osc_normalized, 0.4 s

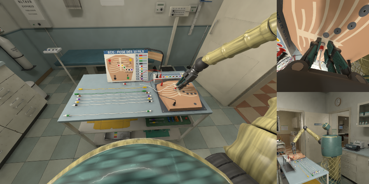R 660 -447 909, 4 38 -92, -100 7 -1, 21. Base. Head -8 47. Camera 130 -13 1455, 68 -9 -73, -14 -99 0

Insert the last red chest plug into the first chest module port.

[0.027, -0.001, 0.561, -0.193, 0.044, -0.177, 0.63, 0.000, 0.000, 0.002, 0.000, 0.000]
